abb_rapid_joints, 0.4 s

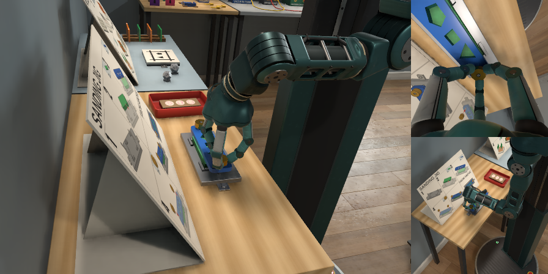R joints 70 -6 98 -38 -79 -107, 116 -294 51, 1 0 -100, 77 64 1, 21, tips 0 -18 150, 14 8 150, -18 11 150. Torso joints 835. Base. Camera 673 -388 432, -86 8 -51, 5 100 9
MoveAbsJ [70.1,-5.5,98.0,-37.6,-79.4,-107.1], vmax, fine, tool0;
g_MoveTo 20.6;
Set_thumb [0.0,-18.4,149.5];
Set_index [14.1,8.1,149.5];
Set_middle [-18.3,10.6,150.2];
Set_torso [834.8];
Set_base [0.0,0.0,0.0];

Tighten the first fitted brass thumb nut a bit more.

MoveAbsJ [70.1,-5.5,98.0,-37.7,-79.8,-106.6], vmax, fine, tool0;
g_MoveTo 28.1;
Set_thumb [0.0,13.5,127.6];
Set_index [-22.6,-13.7,113.6];
Set_middle [23.1,-13.7,112.1];
Set_base [0.1,0.0,0.0];
